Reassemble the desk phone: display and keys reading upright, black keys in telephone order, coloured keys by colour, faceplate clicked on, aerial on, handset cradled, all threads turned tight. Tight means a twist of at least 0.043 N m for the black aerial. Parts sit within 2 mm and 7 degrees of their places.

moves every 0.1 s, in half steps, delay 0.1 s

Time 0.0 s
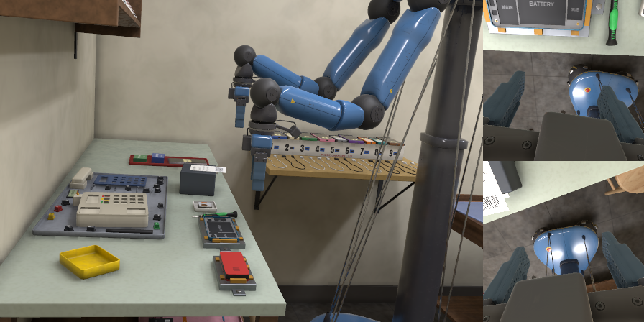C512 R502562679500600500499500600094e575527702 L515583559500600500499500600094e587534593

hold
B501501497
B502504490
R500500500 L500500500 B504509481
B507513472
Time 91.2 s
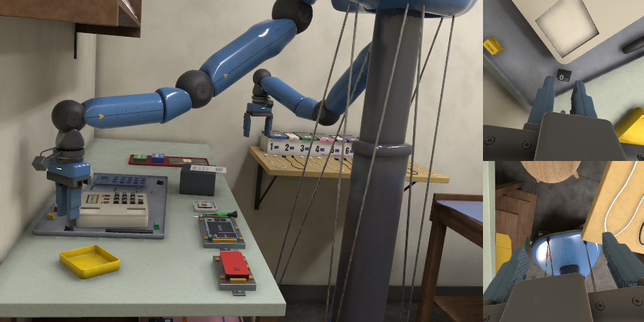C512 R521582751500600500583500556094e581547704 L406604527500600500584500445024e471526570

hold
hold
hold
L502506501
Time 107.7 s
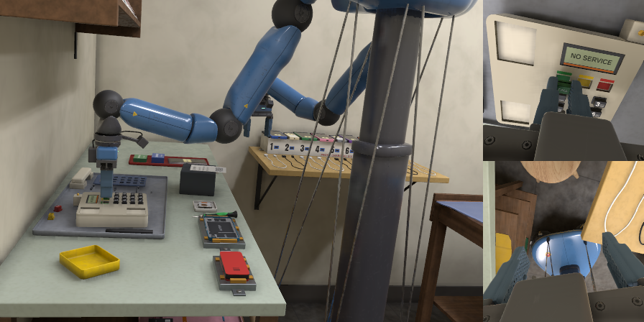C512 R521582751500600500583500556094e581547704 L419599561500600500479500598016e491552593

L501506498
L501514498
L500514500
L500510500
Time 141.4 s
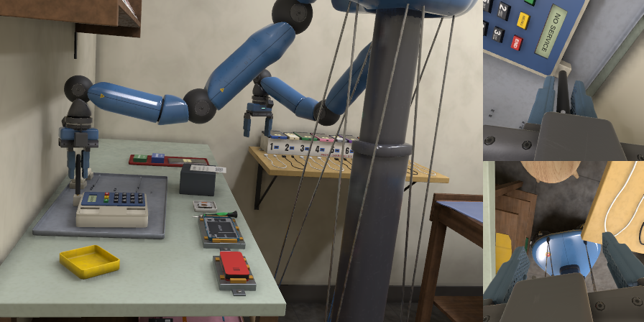C512 R521582751500600500583500556094e581547704 L396592575501600497414499449024e473540597

L499500502504470501500
hold
L500500500500498500500
hold
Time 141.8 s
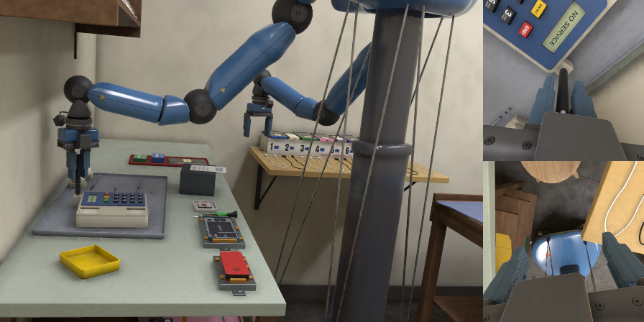C512 R521582751500600500583500556094e581547704 L396592575500600500425501434024e473540595

L501500498499500502497
hold
hold
L499498502
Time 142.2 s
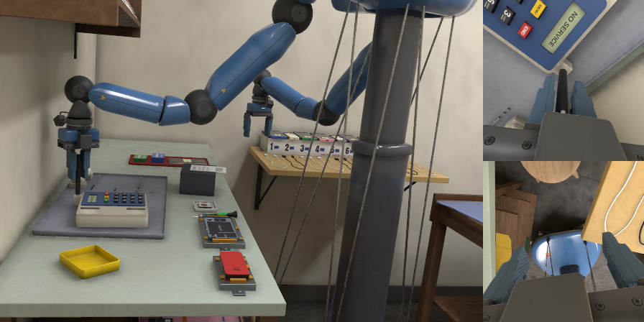C512 R521582751500600500583500556094e581547704 L396592575500600500425500434024e474540595

L499498502500500500497
hold
L501500498500500500497
hold
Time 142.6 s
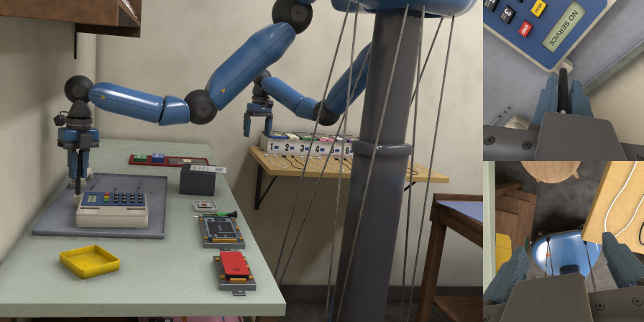C512 R521582751500600500583500556094e581547704 L396592575500600500425500434015e473540595

L500498500500500500497
hold
L500498500500500500497
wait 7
L499498502500528500500
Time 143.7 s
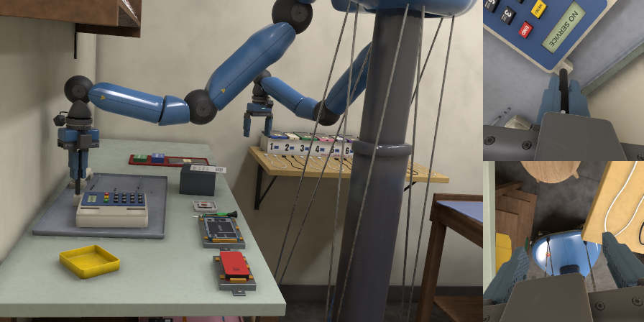C512 R521582751500600500583500556094e581547704 L396592575500600500425500434013e473540595

L499500502500558500500
L499500502500580500500
L499500502500598500500
L499500502500604500500
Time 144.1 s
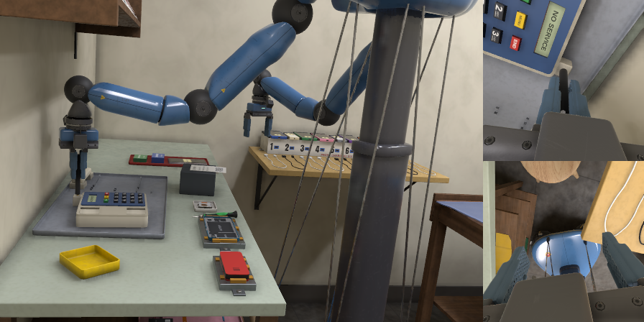C512 R521582751500600500583500556094e581547704 L396592575500600500406500467013e473540595

L500500500500604500500
L500500500500606500500
L499500502500606500500
L499500502500606500500
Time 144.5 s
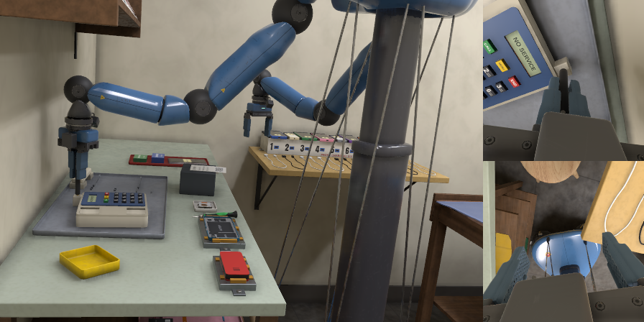C512 R521582751500600500583500556094e581547704 L396592575500600500407500536013e473540595

L499500502500606500500
L500500500500604500500
L500500500500604500500
L500500500500606500500
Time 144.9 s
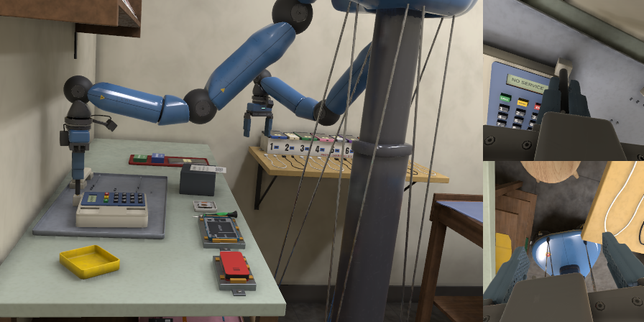C512 R521582751500600500583500556094e581547704 L396592575500600500472500596013e473540595

L500500500500606500500
L500500500500604500500
L500500500500604500500
L500500500502606501500
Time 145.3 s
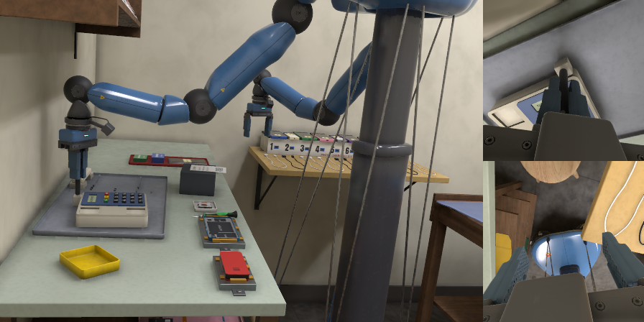C512 R521582751500600500583500556094e581547704 L396592575501600500542500591013e473540596

L500500500502606501500
L500500500500606500500
L500500500500606500500
L500500500500606500500
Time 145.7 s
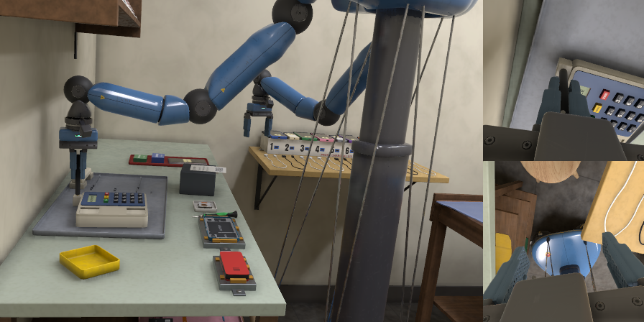C512 R521582751500600500583500556094e581547704 L396592575500600500595500532013e473540596

L500500500500602500500
L500500500500586500500
L500500500500566500500
L500500500500538500500
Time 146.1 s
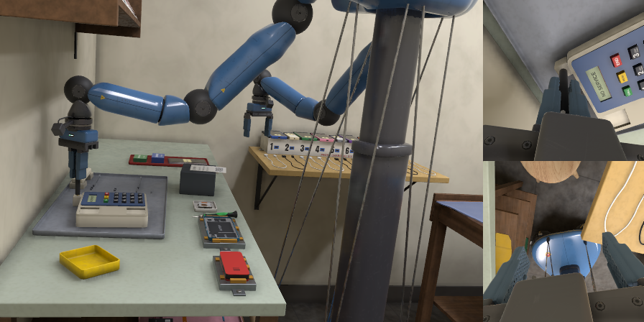C512 R521582751500600500583500556094e581547704 L396592575500600500586500449013e473540596

hold
hold
hold
hold
L500502500
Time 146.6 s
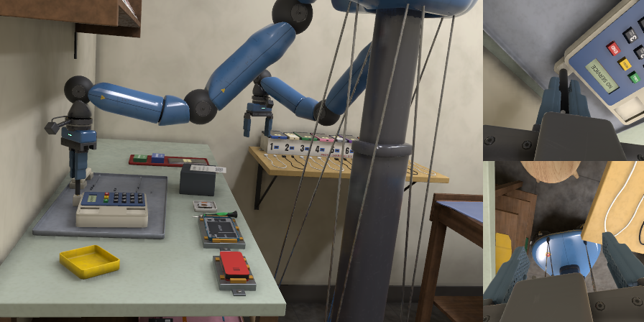C512 R521582751500600500583500556094e581547704 L396593575500600500576500435013e473540596

hold
hold
L500502500500500500508
hold
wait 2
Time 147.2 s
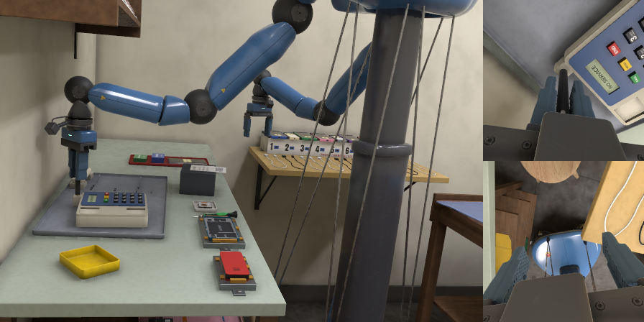C512 R521582751500600500583500556094e581547704 L396593575500600500576500435021e473540596

L500498500500486500500
L500496500500460500500
L500496500500432500500
L500498500500410500500
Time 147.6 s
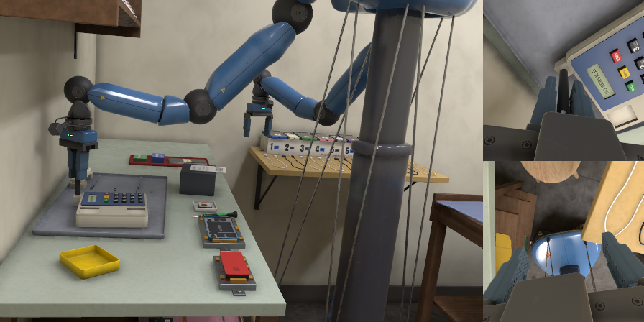C512 R521582751500600500583500556094e581547704 L396593575500600500588500453021e473540596

L500498500500398500500
L500500500500394500500
L500500500500394500500
L502498501500396500500
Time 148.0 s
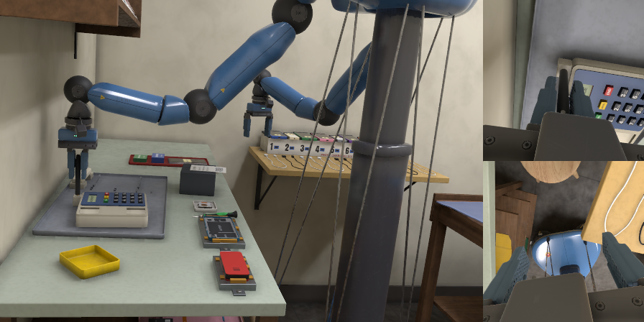C512 R521582751500600500583500556094e581547704 L396593575500600500596500529021e473540596

L502498499500396500500
L501500498500394500500
L500500500500394500500
L500500500500396500500
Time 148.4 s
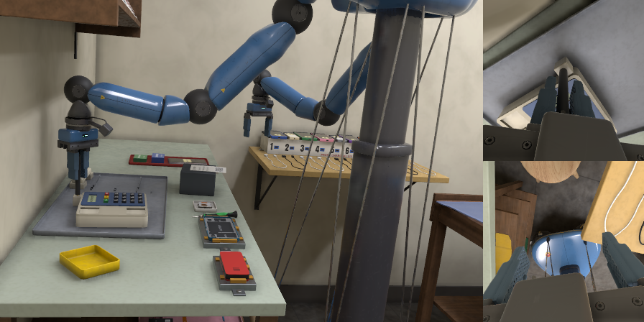C512 R521582751500600500583500556094e581547704 L396592575500600500545500590021e473540595

L500500500500396500500
L500498500500394500500
L500498500500394500500
L500500500500396500500
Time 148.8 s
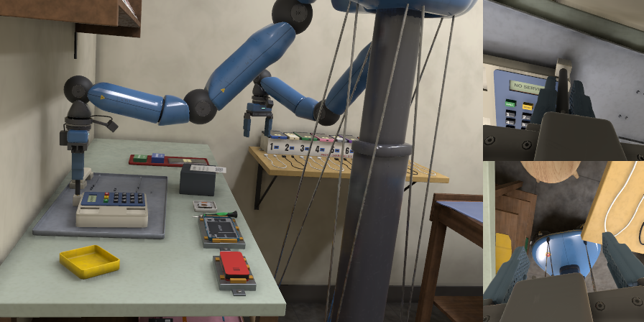C512 R521582751500600500583500556094e581547704 L396592575500600500465500594021e473540595

L502500501500396500500
L502500501500394500500
L500500500500394500500
L500498500500396500500
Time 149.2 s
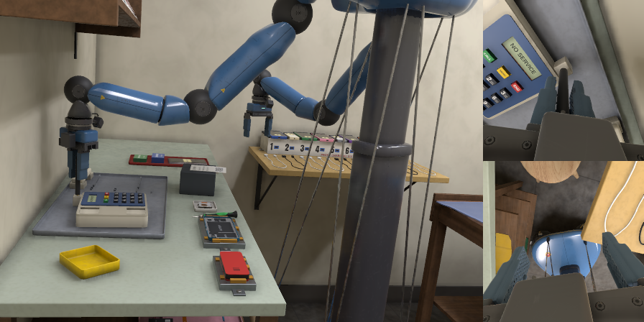C512 R521582751500600500583500556094e581547704 L396593575500600500412500548021e473540596

L500498500500396500500
L500500500500394500500
L500500500500404500500
L500500500500422500500
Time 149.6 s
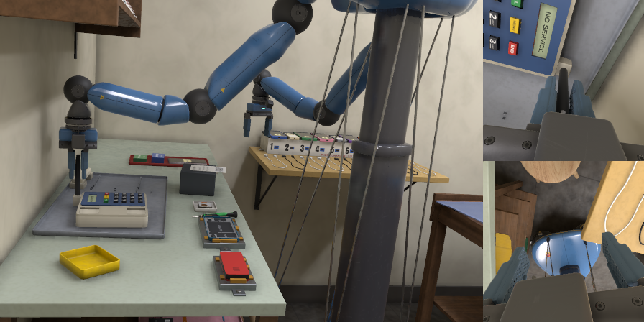C512 R521582751500600500583500556094e581547704 L396592575500600500408500461021e473540595

L500498500499448502497
L502498501499478502500
L502500501
L500500500500500500497
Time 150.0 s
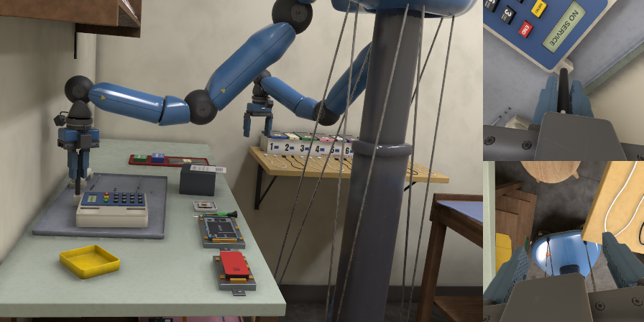C512 R521582751500600500583500556094e581547704 L396592575500600500425500434018e474540596

hold
L501498498500500500497
hold
L500500500500500500497
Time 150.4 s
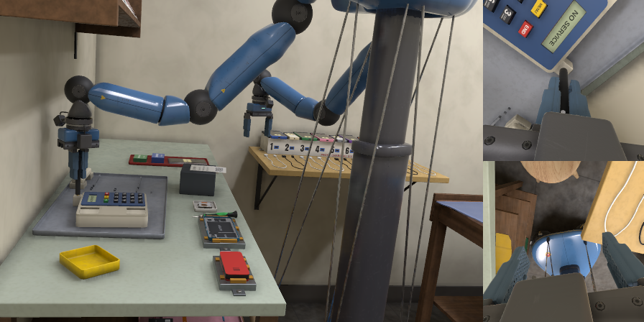C512 R521582751500600500583500556094e581547704 L396592575500600500425500434013e473540596

hold
hold
hold
hold
L500500500500528500500
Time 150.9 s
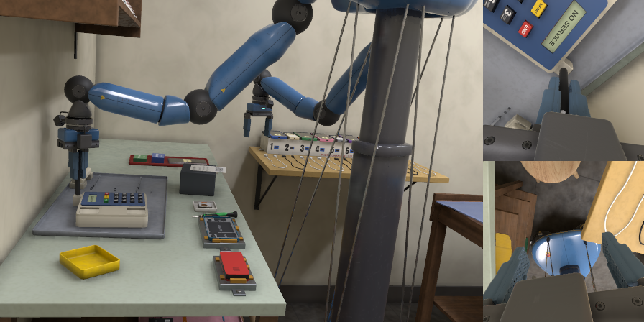C512 R521582751500600500583500556094e581547704 L396592575500600500425500434013e473540596

L500502500500558500500
L501502498500580500500
L501502498500596500500
L500502500500604500500
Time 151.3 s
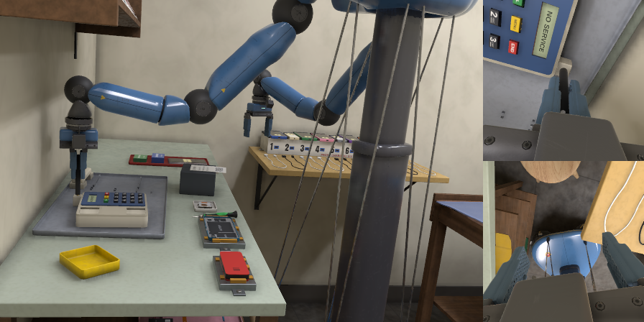C512 R521582751500600500583500556094e581547704 L396592575500600500403500477013e473540595

L500502500500606500500
L500502500500606500500
L500502500500606500500
L500502500500606500500
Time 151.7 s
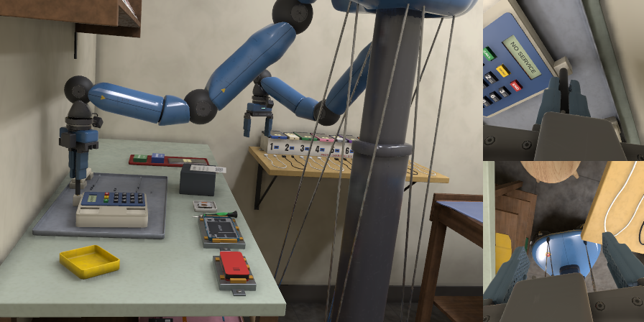C512 R521582751500600500583500556094e581547704 L396592575500600500416500555013e473540595

L500502500500606500500
L498502499500606500500
L498502499500604500500
L498502499500604500500
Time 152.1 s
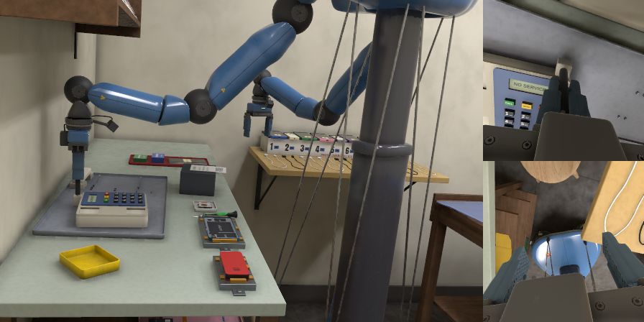C512 R521582751500600500583500556094e581547704 L396593575500600500483500599013e473540595

L498502499500606500500
L498502499500606500500
L500502500500604500500
L499502502500606500500
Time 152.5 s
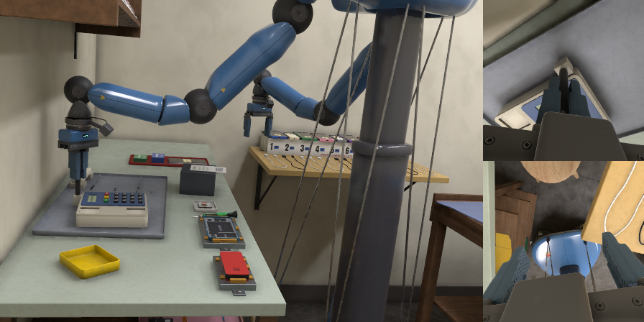C512 R521582751500600500583500556094e581547704 L396593575500600500560500580013e473540595

L499502502500606500500
L499502502500606500500
L499502502500604500500
L499502502500604500500
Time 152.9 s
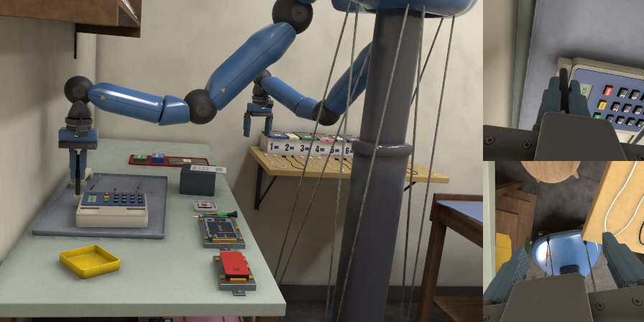C512 R521582751500600500583500556094e581547704 L396593575500600500599500511013e473540596

L499502502500602500500
L500502500500588500500
L500502500500568500500
L499502502500538500500
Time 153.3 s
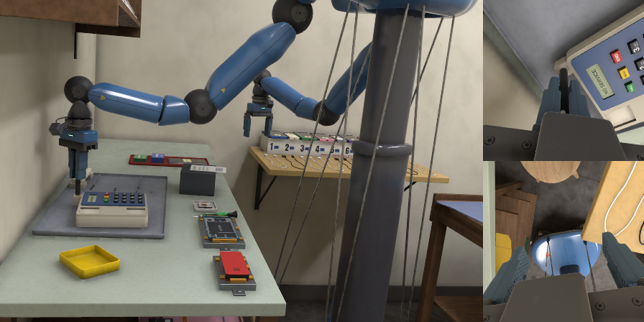C512 R521582751500600500583500556094e581547704 L396593575500600500582500443013e473540596

hold
hold
L502502501500498500508
hold
hold
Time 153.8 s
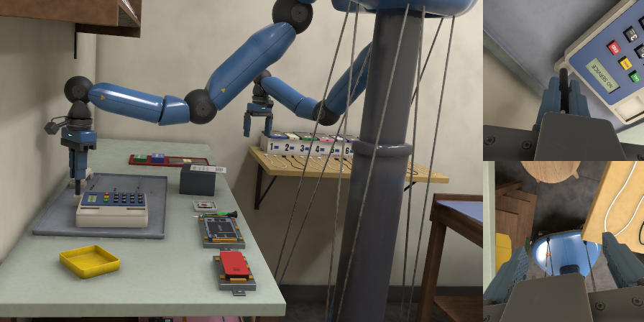C512 R521582751500600500583500556094e581547704 L396593575500600500576500435013e473540596

hold
L500500500500496500500
L500498500500474500500
L498496499500446500500
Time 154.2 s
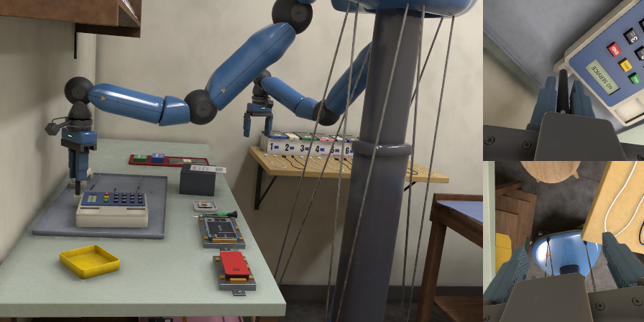C512 R521582751500600500583500556094e581547704 L396593575500600500577500436021e473540596

L500496500500420500500
L500498500500402500500
L500500500500396500500
L500498500500394500500
